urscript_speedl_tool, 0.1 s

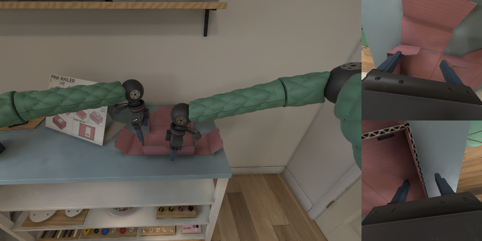R -37 539 507, -20 98 0, 1 0 -100, 65. L -175 479 584, 7 100 1, -1 -1 100, 100. Base. Head -2 35. Camera 567, 0 58 81, 100 0 0

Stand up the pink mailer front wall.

speedl(in_tool([0.003, 0.002, -0.001, 0.00, 0.00, 0.00]), a=5) # right
rq_move(197) # right
speedl(in_tool([0.000, 0.000, 0.000, 0.00, 0.00, 0.00]), a=5) # left
rq_move(24) # left
set_base([0.000, 0.000, 0.00])
set_head([0.00, 0.00])
